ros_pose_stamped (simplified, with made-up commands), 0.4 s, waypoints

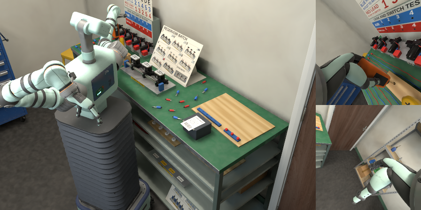R 353 -431 505, 0 0 -100, 100 0 0, 81, tips 13 -10 103, 18 89 104, 3 90 105. L -357 739 241, 0 2 -100, 77 -64 -2, 36, tips 18 -14 104, 21 -64 106, 6 -61 105. Base. Camera 1057 -1141 1284, -40 69 -60, 88 47 -4
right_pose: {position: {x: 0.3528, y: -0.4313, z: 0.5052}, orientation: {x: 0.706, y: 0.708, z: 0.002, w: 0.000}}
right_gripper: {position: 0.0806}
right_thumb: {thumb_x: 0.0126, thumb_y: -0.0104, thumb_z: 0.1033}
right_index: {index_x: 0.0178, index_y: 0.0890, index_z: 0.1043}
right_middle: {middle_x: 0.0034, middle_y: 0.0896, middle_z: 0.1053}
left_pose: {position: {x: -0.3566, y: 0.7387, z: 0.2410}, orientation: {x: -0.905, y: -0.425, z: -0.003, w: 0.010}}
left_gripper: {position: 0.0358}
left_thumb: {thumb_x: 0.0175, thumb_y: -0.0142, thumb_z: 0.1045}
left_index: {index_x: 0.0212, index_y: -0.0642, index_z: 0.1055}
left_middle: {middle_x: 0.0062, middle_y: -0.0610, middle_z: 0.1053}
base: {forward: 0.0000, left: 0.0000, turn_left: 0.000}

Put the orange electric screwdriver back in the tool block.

right_pose: {position: {x: 0.3527, y: -0.4320, z: 0.5050}, orientation: {x: 0.706, y: 0.708, z: 0.002, w: 0.000}}
left_pose: {position: {x: -0.3566, y: 0.7382, z: 0.2377}, orientation: {x: -0.905, y: -0.425, z: -0.003, w: 0.010}}
left_gripper: {position: 0.0209}
left_thumb: {thumb_x: 0.0197, thumb_y: -0.0572, thumb_z: 0.0855}
left_index: {index_x: 0.0181, index_y: -0.0406, index_z: 0.0986}
left_middle: {middle_x: 0.0048, middle_y: -0.0419, middle_z: 0.0978}
base: {forward: -0.0002, left: 0.0001, turn_left: 0.000}
